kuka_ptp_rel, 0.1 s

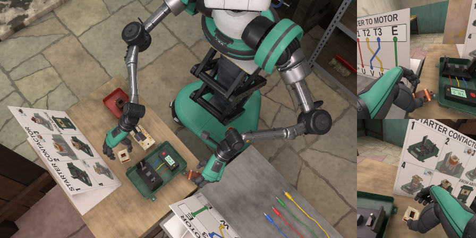R joints 78 15 -71 68 -147 71 -97, 688 -22 867, 11 25 -96, 91 -42 0, 53, tips 15 13 124, 21 81 126, 4 81 125, -13 81 122, -27 83 109. L joints 28 59 -22 118 39 -66 75, 548 257 885, 20 -40 -89, -88 -47 1, 35, tips 15 -22 124, 23 -72 125, 6 -72 125, -10 -40 66, -21 -39 59. Torso joints 218. Base. Camera 851 459 2217, -29 -28 -92, -68 74 -1

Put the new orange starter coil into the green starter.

R: PTP_REL {A1 -0.56, A2 0.07, A3 -0.35, A4 0.22, A5 -0.45, A6 -0.37, A7 0.55}
R: GRIP(53.2)
L: GRIP(34.9)
